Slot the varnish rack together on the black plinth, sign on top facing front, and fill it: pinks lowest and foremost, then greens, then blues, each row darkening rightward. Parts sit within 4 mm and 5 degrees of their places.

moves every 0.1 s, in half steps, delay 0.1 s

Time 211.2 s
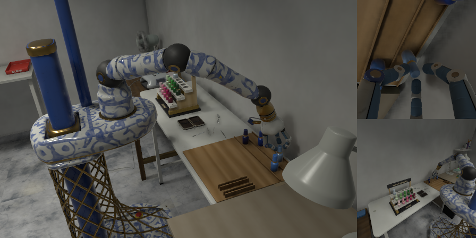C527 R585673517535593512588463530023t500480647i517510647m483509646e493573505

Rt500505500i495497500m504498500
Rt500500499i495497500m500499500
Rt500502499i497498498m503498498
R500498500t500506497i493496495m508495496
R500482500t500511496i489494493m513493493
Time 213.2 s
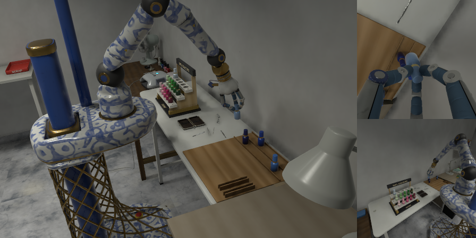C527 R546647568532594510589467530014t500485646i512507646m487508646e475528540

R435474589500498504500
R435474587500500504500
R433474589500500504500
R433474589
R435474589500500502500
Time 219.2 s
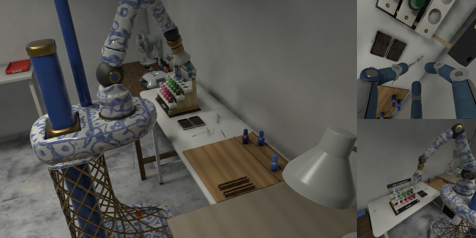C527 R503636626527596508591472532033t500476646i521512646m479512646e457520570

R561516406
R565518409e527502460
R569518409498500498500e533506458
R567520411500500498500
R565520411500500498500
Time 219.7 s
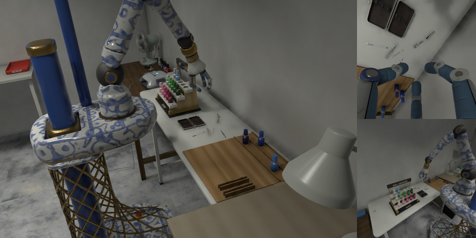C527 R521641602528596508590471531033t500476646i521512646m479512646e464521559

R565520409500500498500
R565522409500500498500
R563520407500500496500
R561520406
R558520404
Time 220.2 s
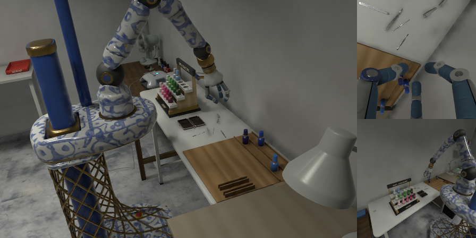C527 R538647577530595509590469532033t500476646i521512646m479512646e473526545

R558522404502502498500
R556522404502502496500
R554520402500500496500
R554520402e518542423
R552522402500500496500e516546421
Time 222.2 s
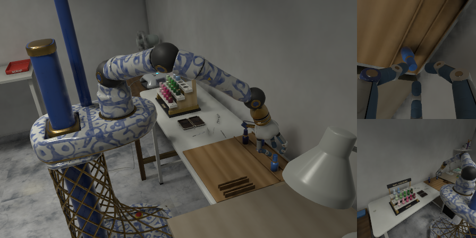C527 R577667502535593512588463530033t500476646i521512646m478512646e484568495

hold
R500516500t500504500i496498500m504498500
R502534500
R502538500
R500530498t500504500i496498500m504498500
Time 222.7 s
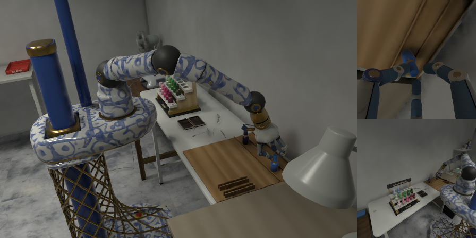C527 R577673502535593512588463530026t500479646i518510646m482511646e485571495

R498516500i496498500m504498500
Rt500503500m504498500
Rt500504500i496498500m504498500
R500500500i496498500m504497500
R500498500t500499500i496498500m500499500e496502496
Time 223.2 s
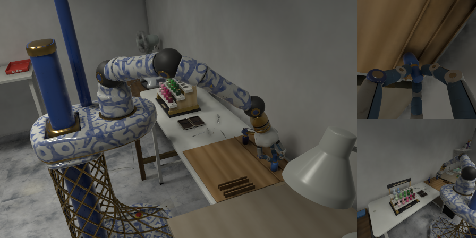C527 R577675502535593512588463530017t500483646i514508647m486509647e486573495

R500482500t500501499i497498498m504497498e492492495
R498462502t500506497i493495495m509494494e490476499
R493442517t500511495i487493492m515492491e485454507
R483434539t500509497i490495495m512494494e483438515
R473446566500500502500t500508497i490496495m511494495e486428529
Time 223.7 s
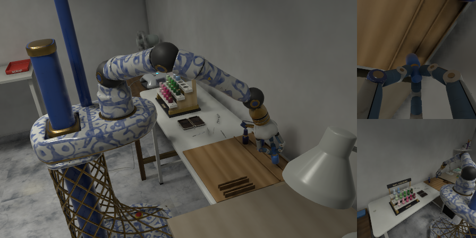C527 R575664506535593512588463530014t500484646i512506645m487507646e483564496

R463464587t500509496i488495494m512493494e493430542
R458474599500500504500t500510495i487494493m514492492e496434550
R456478601t500512494i485493492m515491491e496438554
R454478601500500504500t500509495i488494493m513492492e496442558
R452478599t500511495i486493492m515491492
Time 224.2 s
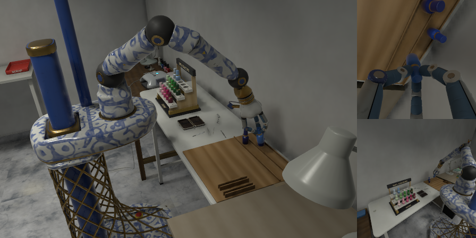C527 R564656531533594511589465530014t500485646i512507645m487507646e481546510

R452476597500498504500t500509496i488494494m513492493
R452478597t500508496i489495495m511494494
R450478596500500504500i490496495
R448478596500500504500
R447478594i489495494
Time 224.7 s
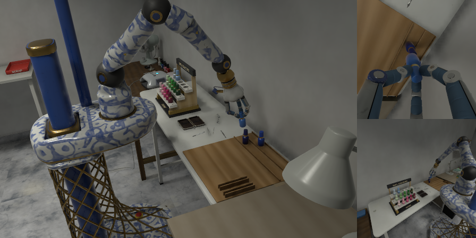C527 R550650556531594510589467530014t500484646i512507646m487508646e478533529

R447478594500500504500i490496495
R445478594
R443478592500500504500
R441478592e472478552
R439480592i489496494e470480548
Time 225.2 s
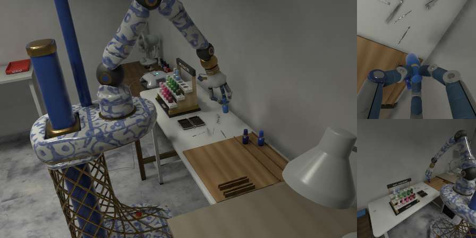C527 R535645581529595509590469530014t500484646i512507646m487508646e470524546

R439480590500498502500i490496495
R437478587500498504500
R435478587500500504500
R435480587
R435480587500500502500
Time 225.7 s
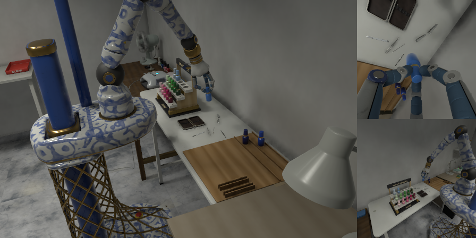C527 R518639605528596509591471531014t500484646i512507646m487508646e461520559

R435480585
R437480587500500504500
R439484592
R443488594
R446488596500498502500e505514542
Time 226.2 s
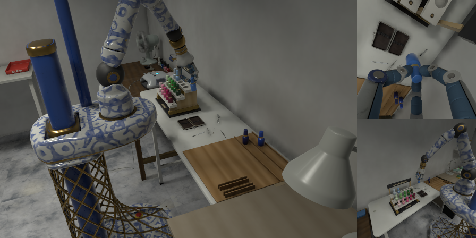C527 R501634629526596508591473531014t500485646i512507646m487508646e456520569

R450490598e511520545
R456494599500500502500
R458496601
R460496601502500502500
R464498602
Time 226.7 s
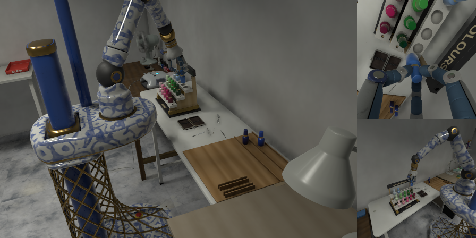C527 R489633655524597507592475531014t500485646i512507646m487508646e459527584

R468502600
R479512587500500500500i489496495
R493524566t500510496i488495494m513493493
R507532537t500511495i486495493m515492492
R515530515t500512494i485494492m516491491
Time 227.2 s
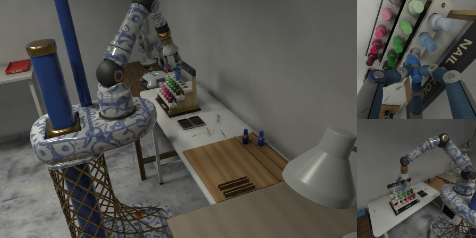C527 R484637675524597506592475531014t500485646i512507646m487508646e460539599

R512518503t500509495i488495493m513492492
R504506500t500507496i490496495m511494494
hold
hold
R506504500500498504500i490497495
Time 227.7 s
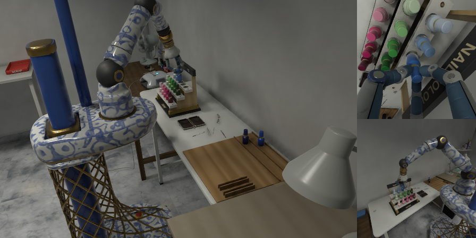C527 R486640676524597507592475531014t500485645i512507646m487508646e461540600

R508512503497498508500
R506516502498500506500
R502516502
R500514500
R500512500
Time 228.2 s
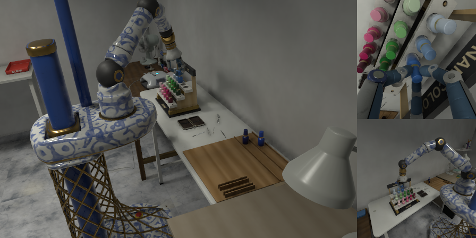C527 R487644676521598506592479532014t500485645i512508646m487508646e464543602

hold
hold
hold
hold
R500504500t500506498i493497497m509496496
R500506500t500502499i497499499m503498499
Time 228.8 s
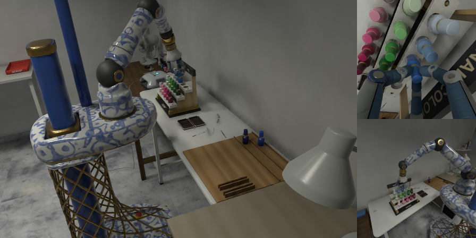C527 R487645677521598506592478532014t500485645i512508646m487508646e464544602

Rt500499500i501500500m499500500
Rt500499500i501501500m499500500
Rt500498500i502501500m499501500
R498500498t500497500i502501500m498501500
R492484495t500493500i506504500m494503500e503492492
R487468489i507504500
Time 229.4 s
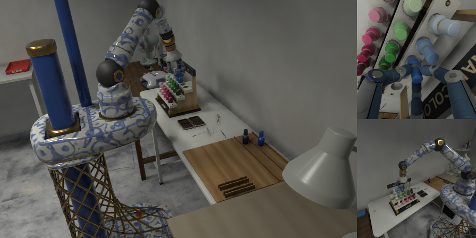C527 R486645676521598506592479532020t500481646i515509646m484509647e464543601

R489458465t500495501m495503500
R497460438
R513474413500500500500
R526490398500500498500
R534500392
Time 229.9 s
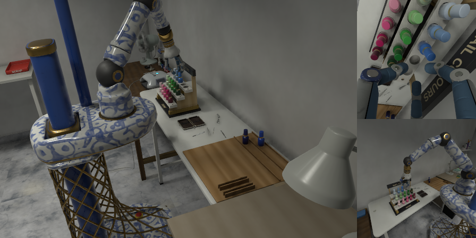C527 R487637661521597507592478532034t500475647i521513646m478512647e461530587

R536502394
R542504397498500498500
R546508397
R552512400500500498500e506484446
R558514404500502498500e512490451
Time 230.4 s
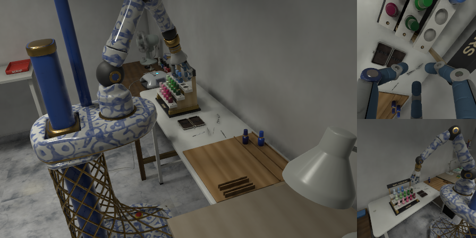C527 R498638633523597507592476532034t500475647i521513646m478513647e460522572

R563516409500502498500
R565518413500500496500
R569522415500500496500
R573524417500500496500
R577526418500500496500
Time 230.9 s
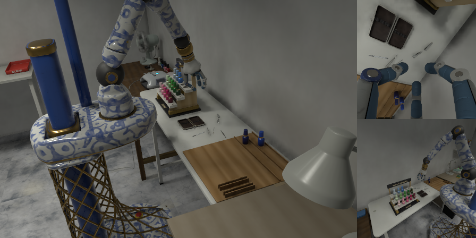C527 R515643610526596508591473531034t500475647i521513646m478513647e466523561

R574526419500500496500
R574524419500500494500
R574524419
R576524420502502496500e542530447
R576526420502502496500e543534443
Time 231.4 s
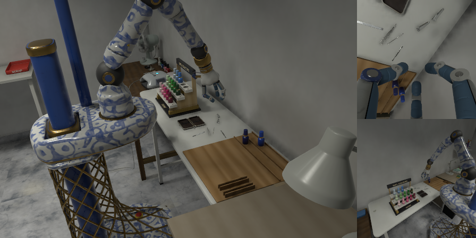C527 R536650588528595509590470531034t500475647i521513646m478513647e477529550

R574526421500500494500e539536443
R572524421500500494500e537538441
R574524419e535542438
R575524417502500496500e531548438
R574526421502500494500e527552438
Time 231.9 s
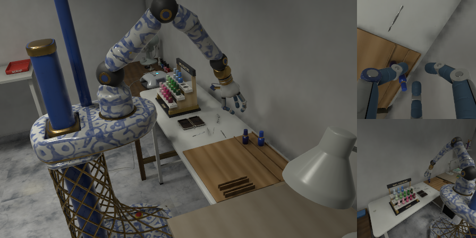C527 R556657567531594511589467530034t500475647i521513646m478513647e487541532

R572524423500500494500e525556440
R566522431500500494500
R555520440
R535524461
R520526479
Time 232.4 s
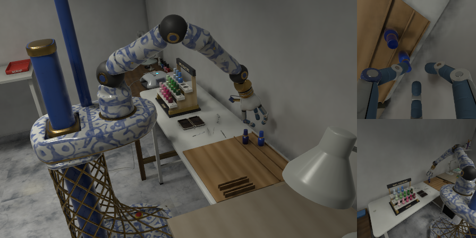C527 R573664549534593512588464530034t500475647i521513646m478513647e492555519

R509518493
hold
hold
hold
hold
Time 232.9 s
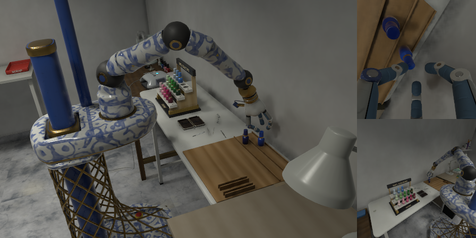C527 R575667548535593512588463530034t500475647i521513646m478513647e493557519

R494516500t500503500i499499501m503498500
R488534499t500505500i497498501m505497500
R490538499t500505500
R498530498t500505500i495497500m505497500
R500516498t500505500i495497500m505497500
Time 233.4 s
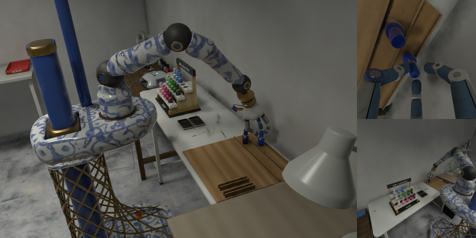C527 R573673548535593512588463530026t500480647i519511647m482510647e495560520

Rt500505500i495497500m505497500
Rt500505500i495497500m505497500
Rt500500499i495497499m500500499
R500498500t500503499i496498498m504497498
R500482502t500507496i492495495m510494494
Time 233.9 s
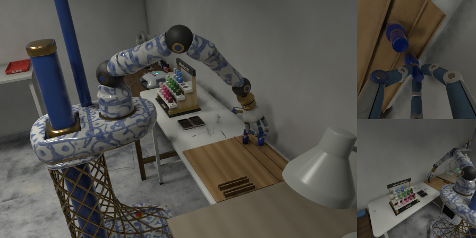C527 R574674547535593512588463530017t500484647i514508648m485509648e495560520

R498462506t500511495i489493493m514492492
R482452529
R463454557500500502500m513493493
R450460580i489495494m512493494
R443464590498500504500i488494494m513493494e481446563
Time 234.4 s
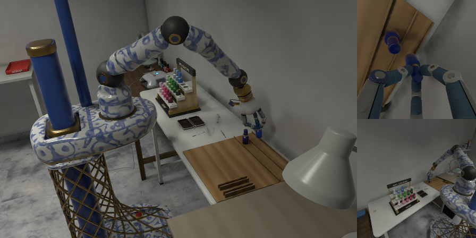C527 R568665556535593512588463530014t500485646i513507646m487507646e491548528

R441466592498500506500i489495494m512493494e479450565
R439466592t500510495i488494494m513492493e475454564
R437466589500500504500t500512495i487494493m515491492e469456564
R435466587500500504500t500513494i485493492m516491491e467460560
R431468585500500504500i484492491m517490490
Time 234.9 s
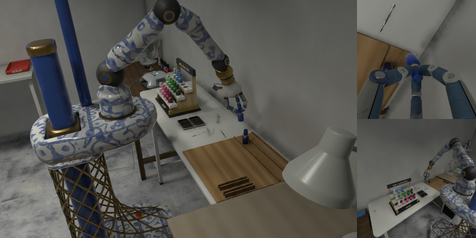C527 R552655580532594510589466530014t500485646i513507646m487507647e483535546

R429468583500500504500t500511495i487493493m515491492
R427468583500500504500t500510495i488494494m513492493
R424468580498500504500t500509496i489495495
R422470576498500504500
R420470574500500504500i489495494
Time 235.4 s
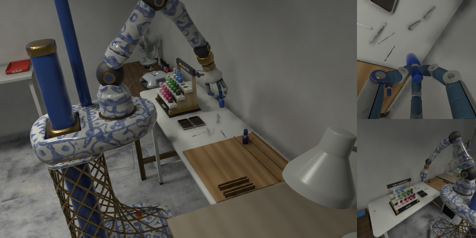C527 R532647601530595509590469531014t500485646i513507646m487508647e471526560

R418470574500500504500m512492493
R418470574500498504500t500510495i488494494m513492493
R418472576500498504500t500509495i489495494e468488522
R422476578500500504500
R429478583
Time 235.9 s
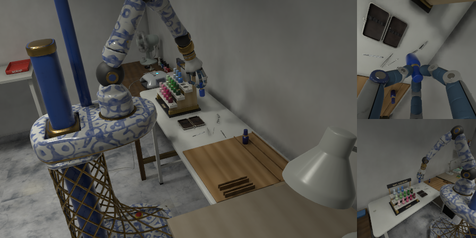C527 R510639621527596508591472531014t500485646i513507646m487507647e461521568

R433482589500500504500
R438486596
R444488598
R450492600500500502500
R458496601
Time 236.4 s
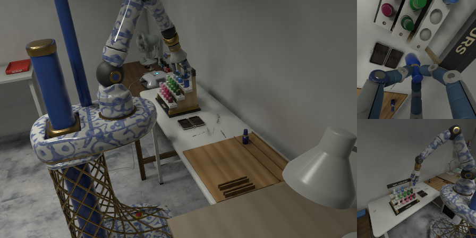C527 R493635646525596508591474531014t500485646i513507646m487507647e459525581

R471504592500500502500t500510496i488495494
R484512577
R502520548t500511495i487494493m515491492e519534534
R514526521t500513494i485493492m517490491
R514518505t500511494i487494493m515491491
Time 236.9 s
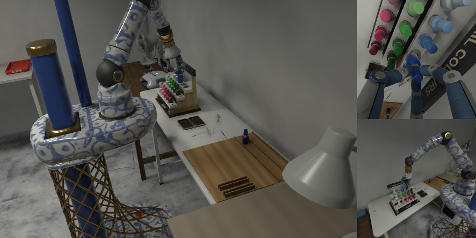C527 R488638665524597506592475531014t500485646i513507646m487507647e462535593

R506506500t500509495i489495494m513492493
Ri489495495
hold
hold
hold
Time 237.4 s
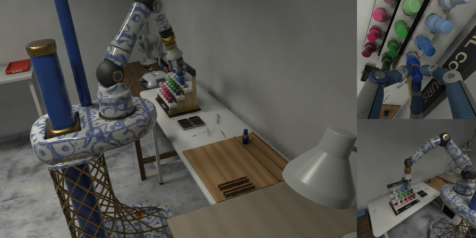C527 R489640666524597507592475531014t500485646i513507646m487507647e463535593

R504504500
R508510501
R506514502
R502516500
R500516500
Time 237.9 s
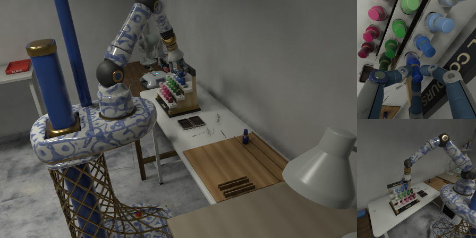C527 R491643666524597507592475531014t500485646i513507646m487507647e464537594

R500512500
hold
hold
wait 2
R500504500t500507497i492496496m510494495
R500508500t500502499i497499499m503498499
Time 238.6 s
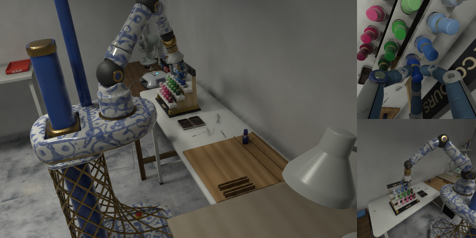C527 R491644666524597507592475531014t500485646i513507646m487507647e464537595

Rt500499500i501500500m499500500
Rt500499500i501501500m499501500
R500502500500500502500t500498500i502501500m499501500
R498500498t500497500i502501500m498501500
R492484495t500494500i505503500m495503500
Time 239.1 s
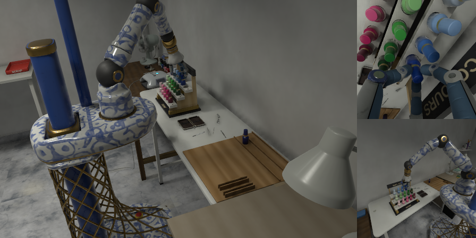C527 R491645666524597507592475531018t500483646i515508647m484509647e464538595

R485468491t500493500i507504500m493504499
R487458467m495503499
R497460440t500497500
R515476415500500498500
R530494400t500499500
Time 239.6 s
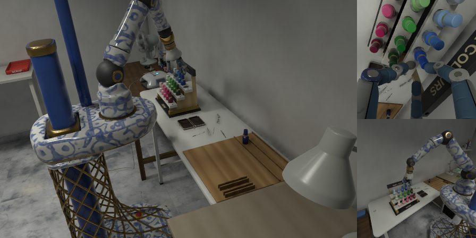C527 R489637657524597508592475531033t500476646i521512647m478512646e460528585

R540504397500500498500
R548508399
R554510404
R559514406498500498500
R565518411e521498460
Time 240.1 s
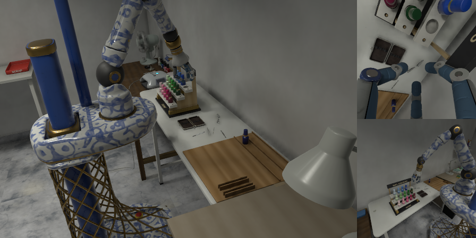C527 R501639630525596509591473531034t500475646i522513647m478512646e460522571

R569520417500500498500e529504460
R576524422
R578526424500500496500
R576526424
R574526421500500496500
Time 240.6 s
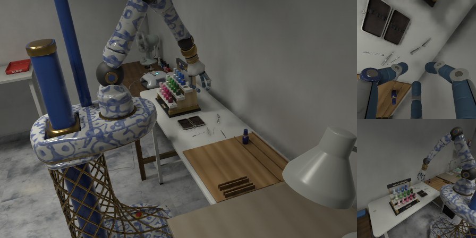C527 R521645609527596509590471531034t500475646i522513647m478512646e469524561

R572528419502500496500
R569528417502500496500
R565528415500500496500
R561528412500500494500
R557530410
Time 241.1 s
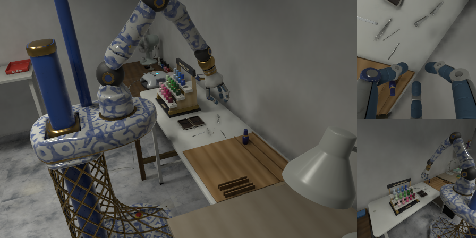C527 R539653587530595510590469531034t500475646i522513647m478512646e479531549

R553530408500502496500e531532436
R549530406502502494500
R545528407
R541524415500500496500
R536524429500500496500
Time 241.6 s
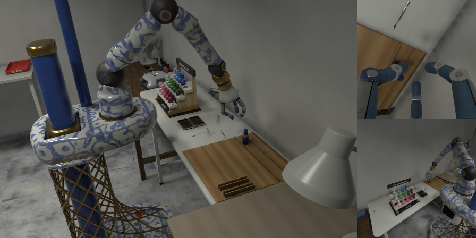C527 R553661562533594512589465530034t500475646i522513647m478512646e486540531

R524526454
R512528475500500498500
R505518490
hold
hold
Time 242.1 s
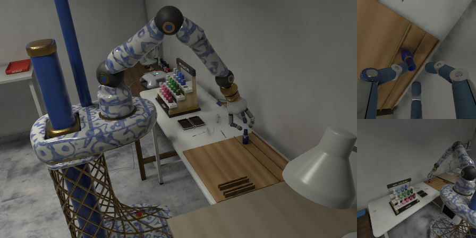C527 R558667554535593512588463530034t500475646i522513647m478512646e488545526

hold
R500518498t500502500i497498500m502499500
R500534496t500505500i495497500m504498500
R500536496
R498530498t500505500i495497500m504498500
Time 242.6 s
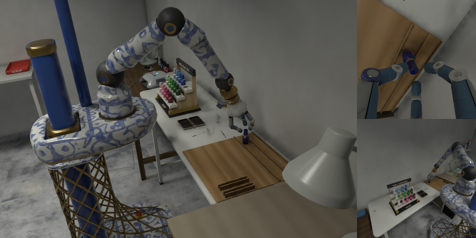C527 R558671553535593512588463530028t500478646i519511647m480511646e491548528

R500516500t500505500i495497500m504498500
R500506500t500505500i495497500m504498500
Rt500505500i495497500m504498500
Rt500505500i495497500m504498500
R500496500t500502498i496497497m503498498
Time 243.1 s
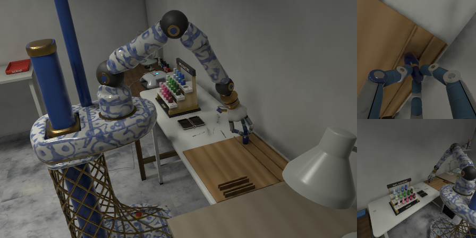C527 R558674553535593512588463530017t500484647i513508648m484509647e492549529

R500480500t500506497i490494494m509494495
R498464506t500510494i485491490m515491491
R486454531t500512494i484492490m516491491
R471454562500500502500
R461458583498500504500i485493491
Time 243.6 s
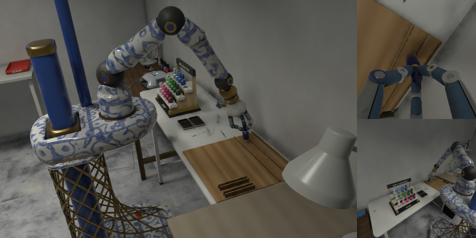C527 R556667557535593512588463530014t500485646i512506646m486508646e488542533

R455462593498500506500
R453464595e475464560
R448464596500500504500e472468556
R447466594500500506500
R443466592
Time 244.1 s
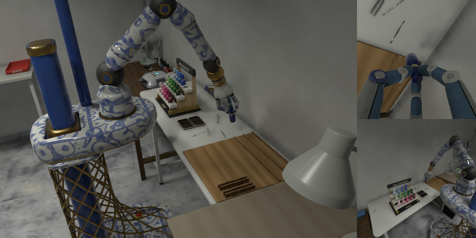C527 R543657582532594510589467531013t500485646i512506646m486508646e480532550

R439466588498500504500
R435466585498500504500
R431468583500500504500
R428468581500500504500
R424468576500498504500
